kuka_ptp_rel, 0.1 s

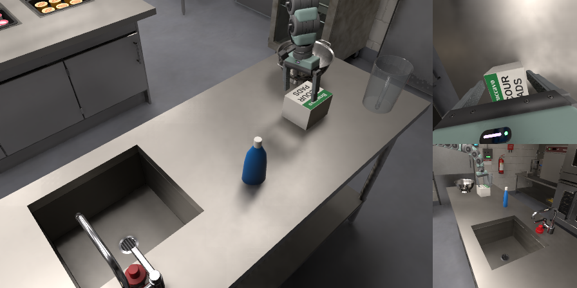R joints -28 27 -17 -1 0 -24 57, 495 562 1055, -1 14 -99, 6 -99 -14, 110. Torso joints 525. Base. Camera 1361 1162 1822, -44 -55 -72, -78 63 0

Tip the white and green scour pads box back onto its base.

PTP_REL {A1 0.10, A2 0.02, A3 -0.03, A4 -0.04, A5 -0.01, A6 0.02, A7 -0.03}
SET_base({forward -4.8, left 14.1, turn_left 0.01})
